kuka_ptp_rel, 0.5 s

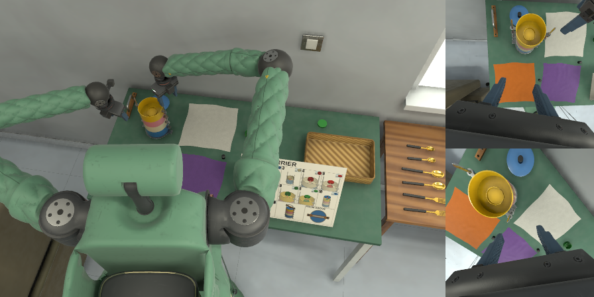R joints 93 15 -111 90 -87 69 27, 786 92 271, 0 1 -100, 72 -70 0, 68. L joints 96 64 -107 129 73 -69 45, 642 271 348, 23 -9 -97, -38 -93 0, 56. Torso joints 890. Base. Camera -306 -233 1672, 51 5 -86, 2 -100 -5

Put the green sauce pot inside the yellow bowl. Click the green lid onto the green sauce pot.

R: PTP_REL {A1 2.09, A2 9.98, A3 -2.32, A4 5.20, A5 -0.27, A6 -1.07, A7 -16.34}
L: PTP_REL {A1 0.59, A2 0.15, A3 0.34, A4 0.09, A5 0.83, A6 -0.48, A7 -0.29}
SET_torso({t1 -8.2})
